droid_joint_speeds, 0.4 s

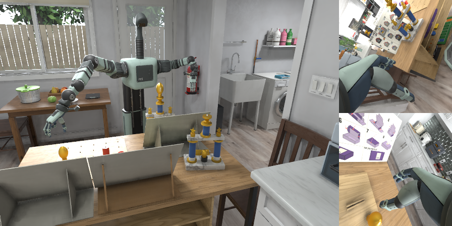R joints 125 46 -11 60 30 -16 9, 471 -693 1015, 3 1 -100, 24 -97 -1, 64, tips 13 1 105, 19 78 106, 5 77 105, -8 34 55. L joints 98 132 100 136 72 -27 -117, 218 400 1048, 0 1 -100, -77 64 0, 81, tips 13 10 103, 18 -89 104, 3 -90 105, -11 -90 102. Torso joints 811. Base. Camera 1659 -768 1507, -79 51 -34, 54 84 1

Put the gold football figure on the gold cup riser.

[0.37, 0.16, -0.19, 0.70, 0.13, 0.52, 0.13, 0.20, 0.000, 0.000, 0.000, 0.000, 0.000, 0.000, 0.000, 0.000, 0.000, 0.000, 0.000, 0.000, 0.00, 0.00, 0.00, 0.00, 0.00, 0.00, 0.00, 0.00, 0.000, 0.000, 0.000, 0.000, 0.000, 0.000, 0.000, 0.000, 0.000, 0.000, 0.000, 0.000, 0.000, 0.000, 0.000, 0.000]
